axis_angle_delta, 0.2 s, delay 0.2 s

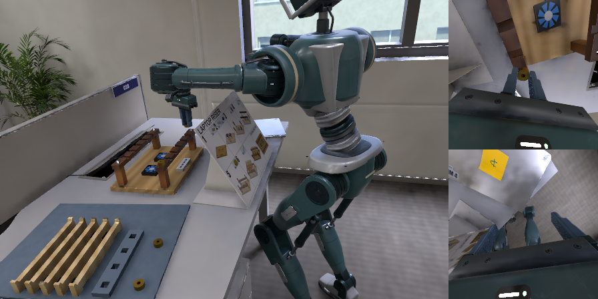R 327 -133 209, 0 0 -100, 0 -100 0, 110. L 477 275 147, 0 0 -100, 99 11 0, 23. Base. Camera -602 930 605, 71 -55 -43, -64 -76 -9

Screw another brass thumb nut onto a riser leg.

left position: 0.2 -1.0 -1.0; rotation: -0.66 -0.25 -0.71 0.7; gripper: 1.5
base: 0.0 0.0 0.0
